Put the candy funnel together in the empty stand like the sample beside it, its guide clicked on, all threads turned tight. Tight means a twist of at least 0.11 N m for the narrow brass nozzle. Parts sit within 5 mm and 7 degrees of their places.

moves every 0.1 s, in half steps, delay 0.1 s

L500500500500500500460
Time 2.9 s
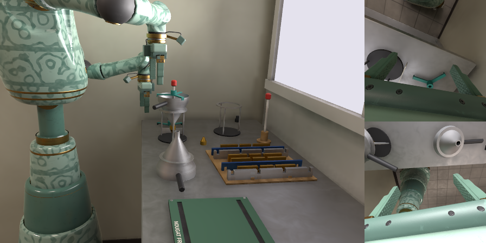C516 R480545527500600501528501404110e460487456 L460592610499600500471499596110e389548613

L504488505502500496460
L512468511502500492460
L521446521503500486476
L528426527505500482500
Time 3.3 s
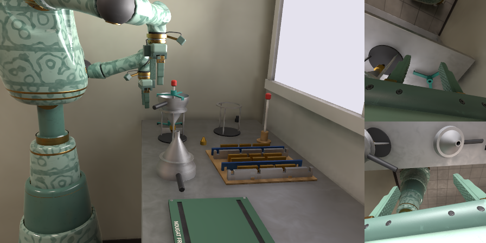C516 R480545527500600501528501404110e460487456 L463586612505600502471500596046e389548613

L535412531507500479500
L539406533508500477500
L539406533508500477500e530486507
L539404533508500477500e534484512
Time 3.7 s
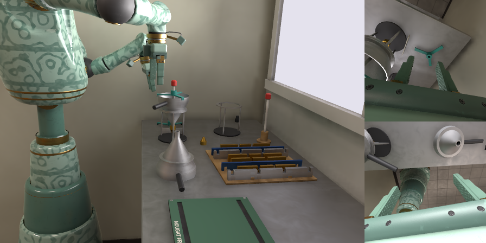C516 R480545527500600501528501404110e460487456 L471565619522597507471500596046e395545612

L536408534507498479500e534482509
L534416530507498479500e534482509
L526432523507500483500e526486510
R498498499 L518452517504500489500
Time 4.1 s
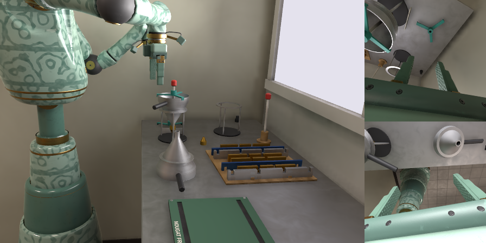C516 R480545527500600501528501404110e460487456 L479547626537592512471499596046e402541614

L511472509502500492500
L503490504
hold
hold
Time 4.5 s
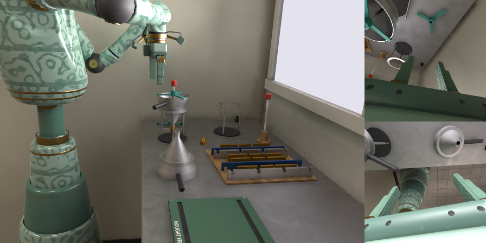C516 R480545527500600501528501404110e460487456 L480544627540591513471500596046e403541615

hold
B500499497
B502496489
B503491478
B504487466
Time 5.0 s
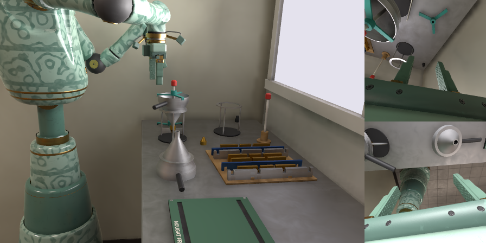C516 R480544524500600501526500403110e459487454 L482544624540591511473500596046e405541614

B506484456
R499500497 L500498496 B507480447
B507477440
B508474433
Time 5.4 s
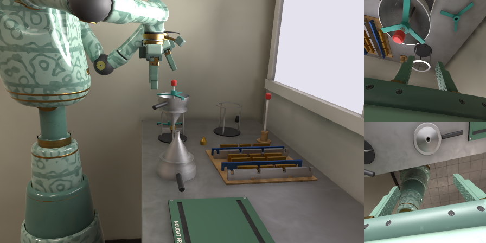C516 R479545498500600501509501400110e445487432 L498544596542591505489500599046e420541599

B509473429
B509472425
B509471424
B509471424
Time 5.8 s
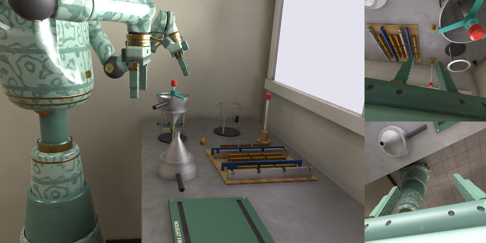C516 R471545468500600501489501401110e429487413 L510544560542591496509500600046e432541582

B508471426
B508472429
B508475434
B507478441
